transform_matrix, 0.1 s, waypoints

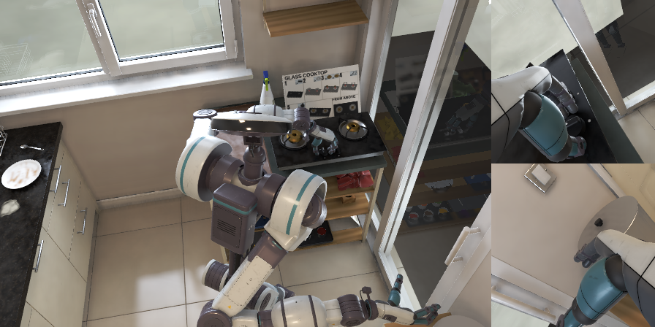R 83 -616 249, 95 -27 -17, -29 -95 -12, 119, tips 21 -14 152, 30 130 154, 6 130 155. L 691 -18 94, 0 0 -100, -63 78 0, 46, tips 21 -25 153, 30 -91 154, 6 -91 155. Base. Camera -701 -526 1660, 54 39 -74, 51 -86 -8
right matrix: 0.133 -0.291 0.947 0.083 -0.164 -0.949 -0.269 -0.616 0.978 -0.119 -0.174 0.249; gripper: 0.119; thumb: 0.021 -0.014 0.152; index: 0.030 0.130 0.154; middle: 0.006 0.130 0.155
left matrix: -0.780 -0.626 -0.003 0.691 -0.626 0.780 -0.001 -0.018 0.003 0.001 -1.000 0.094; gripper: 0.046; thumb: 0.021 -0.025 0.153; index: 0.030 -0.091 0.154; middle: 0.006 -0.091 0.155
base: 0.000 0.000 0.000

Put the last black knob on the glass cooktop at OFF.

right matrix: 0.136 -0.291 0.947 0.082 -0.163 -0.949 -0.268 -0.615 0.977 -0.118 -0.176 0.250; thumb: 0.021 -0.013 0.152
left matrix: -0.772 -0.636 -0.002 0.686 -0.636 0.772 0.000 -0.010 0.002 0.001 -1.000 0.133; thumb: 0.021 -0.024 0.153; middle: 0.006 -0.092 0.155
